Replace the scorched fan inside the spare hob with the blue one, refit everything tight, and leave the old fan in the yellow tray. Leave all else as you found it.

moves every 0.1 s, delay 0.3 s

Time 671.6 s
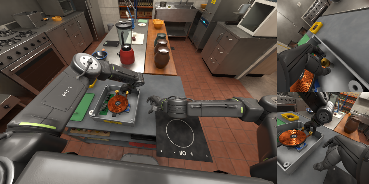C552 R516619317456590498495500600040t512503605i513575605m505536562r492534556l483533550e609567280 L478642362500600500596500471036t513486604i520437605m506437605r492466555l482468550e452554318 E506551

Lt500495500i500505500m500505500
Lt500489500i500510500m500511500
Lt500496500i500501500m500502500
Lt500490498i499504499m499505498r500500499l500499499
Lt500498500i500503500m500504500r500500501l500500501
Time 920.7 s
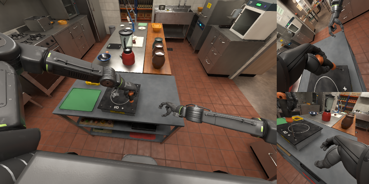C552 R539638318448585495491500600044t513511605i520568605m506568605r492534555l482533550e621571259 L490615332498600499410497457025t513481604i521444605m504442606r491464547l482465543e407532304 E506551

L503494502503425499500e560484527
L503495500502425500500e579461524
L501495500502425502500e592447516
L499494500502425503500e595444505
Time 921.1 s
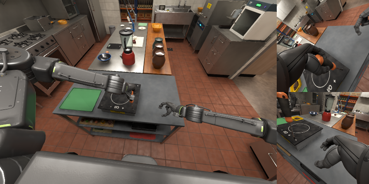C552 R539638318448585495491500600044t513511605i520568605m506568605r492534555l482533550e622570259 L490614333499600497463497407025t513481604i521444605m504442606r491464547l482465543e411542308 E506551

L497494500502426503500e588453496
L498494500502434502500e571466491
L499494500501446501500e553479491
L500495499501463501500e533489493
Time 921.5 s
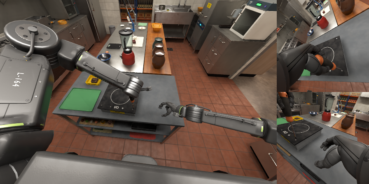C552 R539638318448585495491500600044t513511605i520568605m506568605r492534555l482533550e621570258 L490613333501600498542498409025t513481604i521444605m504442606r491464547l482465543e435529313 E506552

Le518495496
L499498499
hold
hold
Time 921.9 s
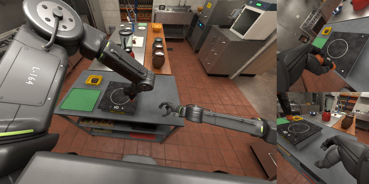C552 R539638318448585495491500600044t513511605i520568605m506568605r492534555l482533550e621571259 L490612334500600500588500452025t513481604i521444605m504442606r491464547l482465543e454520311 E506551

hold
L498503497e503500500
L497507496e505500500
L496511494499500499500e508500499
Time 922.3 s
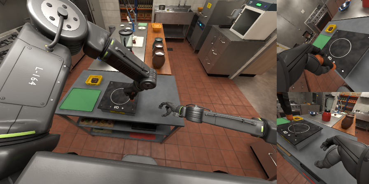C552 R539638318448585495491500600044t513511605i520568605m506568605r492534555l482533550e621570259 L490611334500600500591500459025t513481604i521444605m504442606r491464547l482465543e456519310 E506552

L496511494e508500499
L497508495e507500499
hold
hold
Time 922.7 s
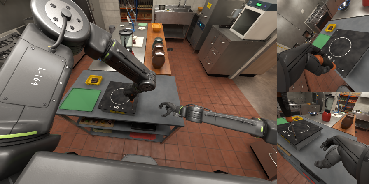C552 R539638318448585495491500600044t513511605i520568605m506568605r492534555l482533550e621570258 L490614333500600500591500459025t513481604i521444605m504442606r491464547l482465543e457519310 E506551

hold
L498499499
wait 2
L498501499
L498503499501499500500
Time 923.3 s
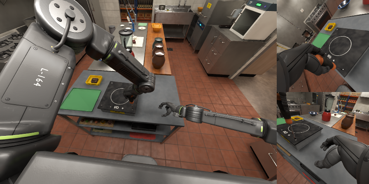C552 R539638318448585495491500600044t513511605i520568605m506568605r492534555l482533550e621571259 L489615332500600499591499459025t513481604i521444605m504442606r491464547l482465543e459519310 E506551

L498505499
L499505499
L499504499t500481495i497510497m501510496
hold
hold
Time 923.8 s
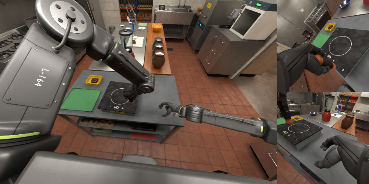C552 R539638318448585495491500600044t513511605i520568605m506568605r492534555l482533550e621571259 L489616332500600500592500460025t513481604i521444605m504442606r491464547l482465543e459519310 E506552

L499501500500505500500
L499501501500511500500
L499501502500522500500
L498501501500532500500
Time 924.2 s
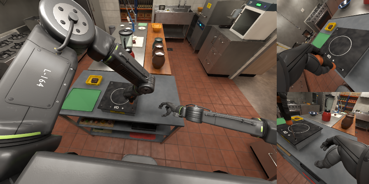C552 R539638318448585495491500600044t513511605i520568605m506568605r492534555l482533550e621571259 L489617332500600500592500460025t512481604i519444605m505443605r491464547l482465543e460520310 E506551

L498501500500544500500t503480495e474499502
L498501499500553500500e454510507
L499500499500559500500e443514507
L499500499500561499500e440514503
